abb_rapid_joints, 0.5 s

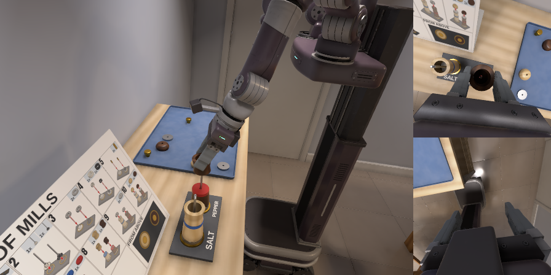R joints 7 10 47 124 -8 -2 1, 266 -211 1064, 0 0 -100, 0 -100 0, 94. L joints 54 55 15 83 63 21 72, 416 557 1029, 42 4 -91, 8 -100 0, 47. Torso joints 924. Base. Camera 347 1103 1431, 9 -85 -52, -98 -16 8
T_ROB_R: MoveAbsJ [6.8,10.3,47.2,124.5,-7.5,-2.0,0.6], vmax, fine, tool0;
T_ROB_R: g_MoveTo 94.0;
T_ROB_L: MoveAbsJ [54.0,55.1,15.0,83.2,63.2,20.9,71.7], vmax, fine, tool0;
T_ROB_L: g_MoveTo 46.6;
Set_torso [923.8];
Set_base [0.0,0.0,0.0];

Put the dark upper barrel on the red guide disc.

T_ROB_R: MoveAbsJ [6.8,10.4,47.2,124.5,-7.5,-1.9,0.7], vmax, fine, tool0;
T_ROB_L: MoveAbsJ [56.2,54.8,26.6,75.7,83.1,23.0,50.3], vmax, fine, tool0;
T_ROB_L: g_MoveTo 36.6;
